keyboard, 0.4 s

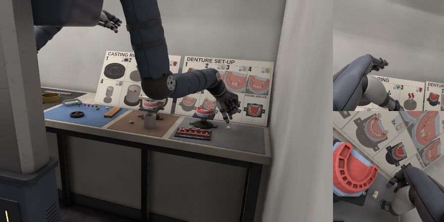R 272 362 1042, 33 93 -12, 49 -6 87, 17, tips 15 25 124, 15 70 125, 6 43 74, -10 40 66, -22 39 59. L -221 15 1253, 81 55 19, 2 29 -96, 96, tips 15 12 123, 21 -106 124, 4 -106 125, -13 -107 122, -28 -104 102. Base. Camera 410, 1 31 95, 100 -3 0

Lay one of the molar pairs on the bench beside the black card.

R> a1 f16 w1 k2 l1
